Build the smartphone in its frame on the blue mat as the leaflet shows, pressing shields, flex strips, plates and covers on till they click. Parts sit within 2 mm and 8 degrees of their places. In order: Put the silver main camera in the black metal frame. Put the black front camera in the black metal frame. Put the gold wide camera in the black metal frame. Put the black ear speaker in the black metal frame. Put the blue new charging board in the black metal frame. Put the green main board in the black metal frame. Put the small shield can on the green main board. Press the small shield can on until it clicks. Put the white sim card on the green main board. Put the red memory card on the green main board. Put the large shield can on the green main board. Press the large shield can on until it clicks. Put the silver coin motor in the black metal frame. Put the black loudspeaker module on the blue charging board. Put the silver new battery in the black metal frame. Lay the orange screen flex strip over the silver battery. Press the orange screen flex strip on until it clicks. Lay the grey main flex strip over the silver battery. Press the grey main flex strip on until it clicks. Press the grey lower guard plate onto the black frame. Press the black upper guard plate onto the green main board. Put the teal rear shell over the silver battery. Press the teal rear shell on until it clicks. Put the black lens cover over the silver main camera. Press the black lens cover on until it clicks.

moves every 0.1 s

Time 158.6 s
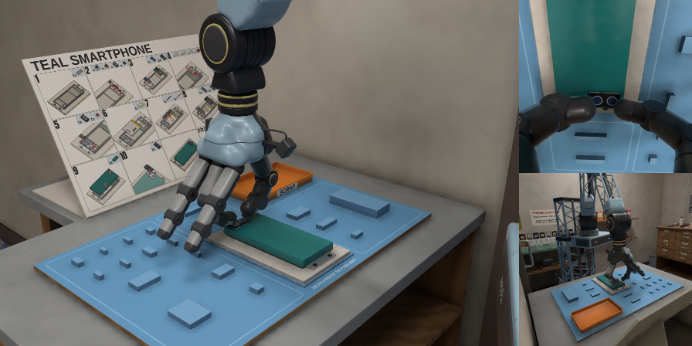C521 R494600457499600500432499426017t500478658i530625657m500518660r470624658e540438406

R500501501500499499500t500503500
R500501500t500500499m500499500
R500504499t500501499i500498501m500496498r500499500
R500507500t500501500i500499500m500499500r500500499
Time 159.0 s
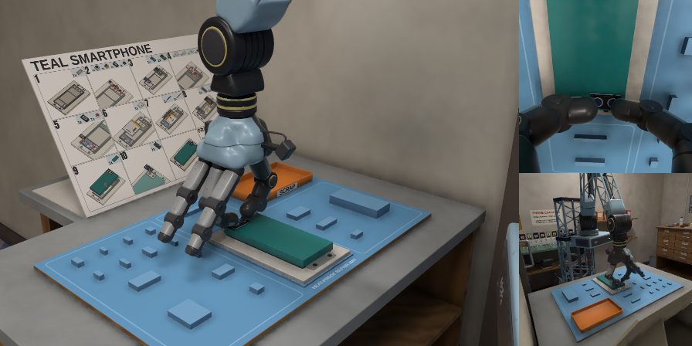C521 R494602457500600500433500426011t500480657i530623658m500514659r470623658e539438406

R500511500m500499499r500501499
R500514499t500502500i500498502m500496499r500498502
R500514499t500504499i500496504m500493498r500494505
Rt500505499i500493506m500492498r500493506
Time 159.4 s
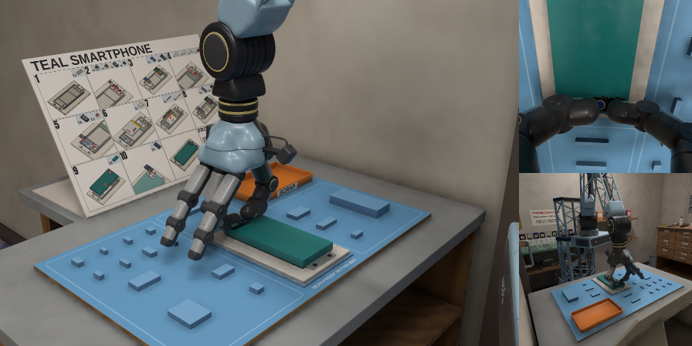C521 R494603458500600500433500426004t500482654i530621660m500510655r470620661e539439408

Rt500504500i500492506r500492506
Rt500503501i500494505m500498501r500493505
R498503497t500501503i500499501m500502503r500498501
R498495497t500498504i500506495m500507505r500506495
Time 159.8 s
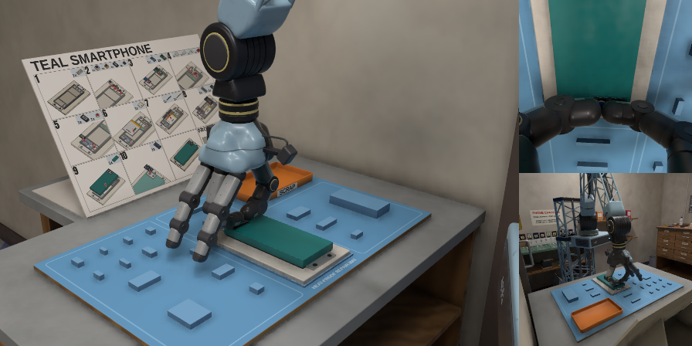C521 R494603458500600500433500426001t500483655i530615665m500507656r470614665e539439408

R498487497t500496504i500509492m500511505r500510492
R499481498i500508493r500508494
R500485500i500505496r500505496
Rr500503498
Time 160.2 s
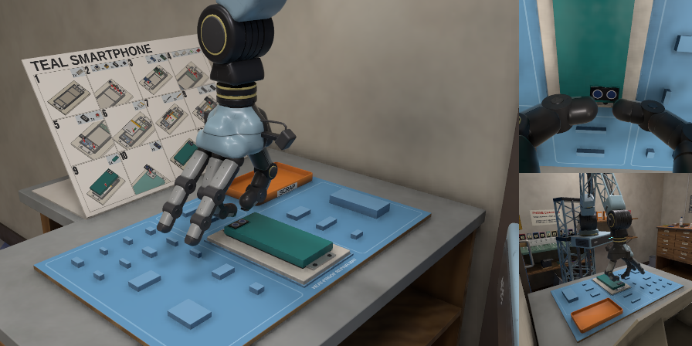C521 R494597457500600500433500426014t500480658i530625657m500517660r470624658e541436404

hold
hold
R501496499t500499500m500502500
R501491499t500495500m500505500
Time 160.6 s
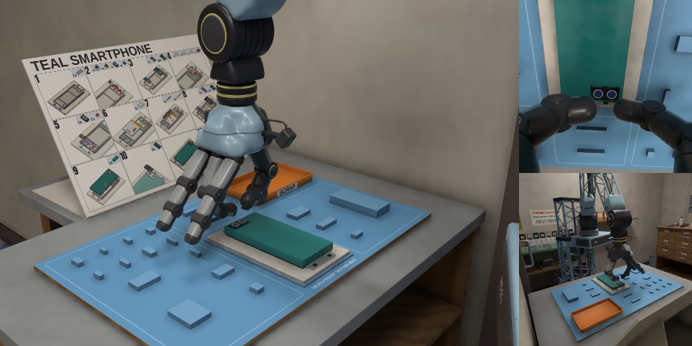C521 R494596457500600500433500426016t500479658i530625657m500518660r470625657e541436404

R502482495t500492500m500508500
R504474490t500489501m500510500
R509466479t500491501m500509500
R513463469
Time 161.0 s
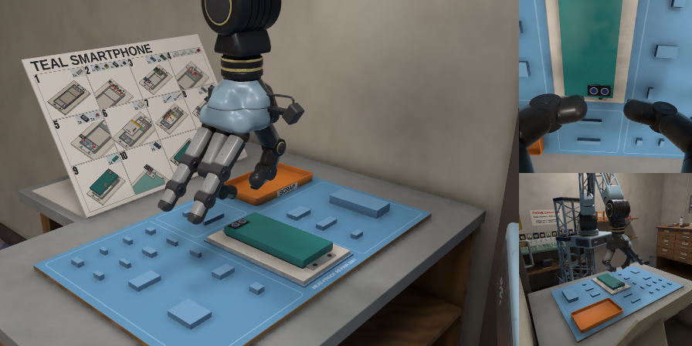C521 R496587453500600500433500426034t500470658i530625657m500528660r470625657e546429396

R516465461t500497500
R517470460
R514478469
R510487479
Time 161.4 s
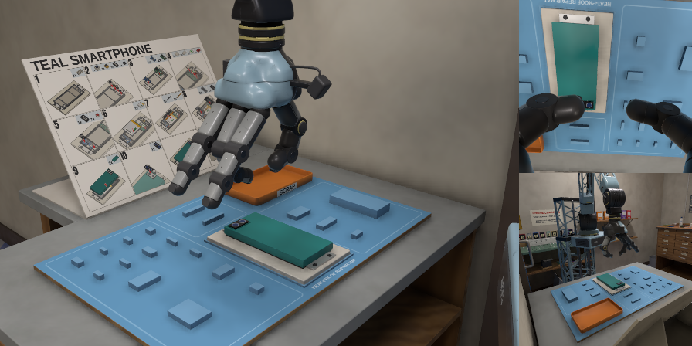C521 R503573436500600501433500426040t500467658i530625657m500531660r470625657e555419378

R504495490
R501499497
R500499500
hold
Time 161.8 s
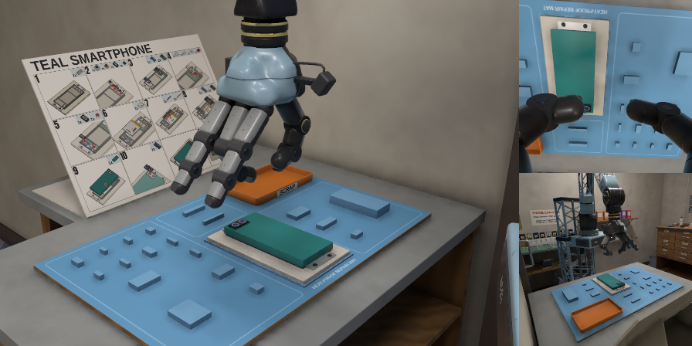C521 R504572435500600500433500426040t500467658i530625657m500531660r470625657e556418376

hold
hold
hold
hold
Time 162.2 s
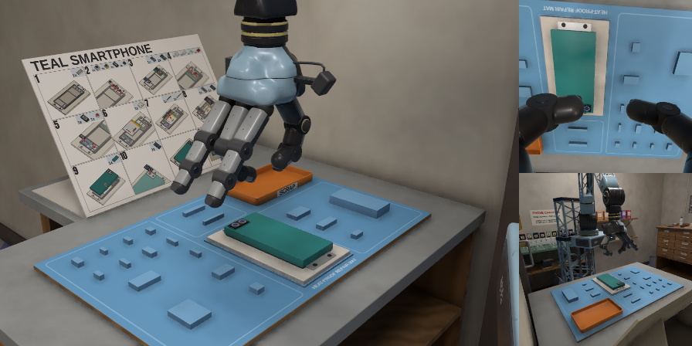C521 R504572435500600500433500426040t500467658i530625657m500531660r470625657e556418376

hold
hold
hold
hold
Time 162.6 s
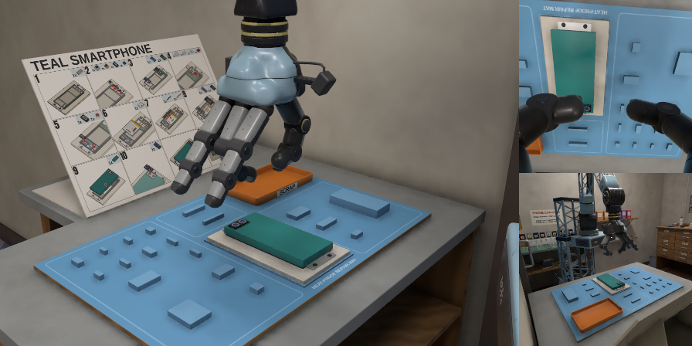C521 R504572435500600500433500426040t500467658i530625657m500531660r470625657e556418376

done
